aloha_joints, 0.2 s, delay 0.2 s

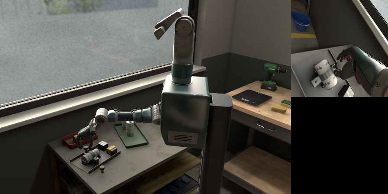R joints 16 38 -18 83 32 -53 11, 573 -325 902, -1 -2 -100, 100 1 -1, 35, tips 15 22 124, 23 72 126, 6 72 125, -10 40 66, -22 40 59. Torso joints 876. Base. Camera 31 973 1800, 14 -91 -39, -99 -16 1
[0.273, 0.669, -0.309, 1.450, 0.566, -0.932, 0.197, 0.37, 0.015, 0.022, 0.124, 0.023, 0.072, 0.126, 0.006, 0.072, 0.125, -0.010, 0.040, 0.066, -0.022, 0.040, 0.059, 0.876, 0.000, 0.000, 0.000]

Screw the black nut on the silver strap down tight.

[0.456, 0.760, -0.446, 1.167, 1.318, -0.966, -0.863, 0.37, 0.014, 0.022, 0.124, 0.023, 0.072, 0.126, 0.006, 0.072, 0.125, -0.010, 0.041, 0.065, -0.022, 0.039, 0.060, 0.876, 0.000, 0.000, 0.000]
